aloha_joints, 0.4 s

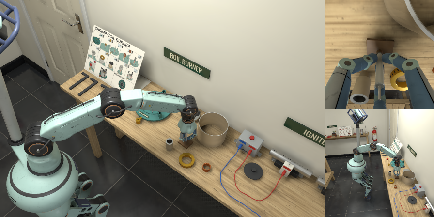R joints 30 52 51 5 69 78, 564 -334 54, 1 0 -100, -34 -94 0, 10, tips 0 -13 147, 11 6 148, -11 6 147. Torso joints 254. Base. Camera -105 -920 1330, 42 49 -76, 76 -66 0
[0.526, 0.912, 0.887, 0.087, 1.201, 1.368, 0.07, 0.000, -0.013, 0.147, 0.011, 0.006, 0.148, -0.011, 0.006, 0.147, 0.254, 0.000, 0.000, 0.000]

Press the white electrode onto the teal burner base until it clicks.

[0.526, 0.911, 0.888, 0.087, 1.201, 1.368, 0.14, 0.000, 0.015, 0.128, -0.023, -0.014, 0.116, 0.022, -0.013, 0.117, 0.254, 0.000, 0.000, 0.000]
